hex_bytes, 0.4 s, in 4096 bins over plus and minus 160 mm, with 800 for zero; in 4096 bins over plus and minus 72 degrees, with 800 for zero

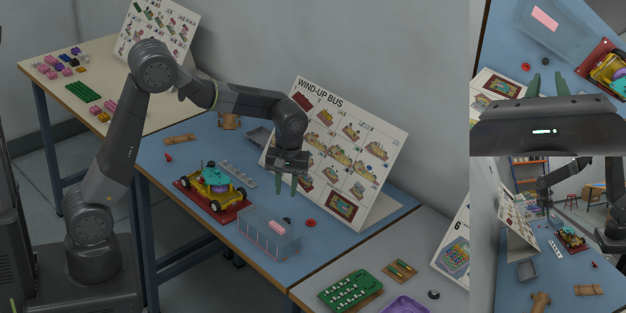R 141 1068 1392, 0 100 0, -97 0 23, 29. Base. Camera 1980, 0 57 82, 100 0 0

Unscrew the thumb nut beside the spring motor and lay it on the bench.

662B9E6B17FE805BF5BBB800800800
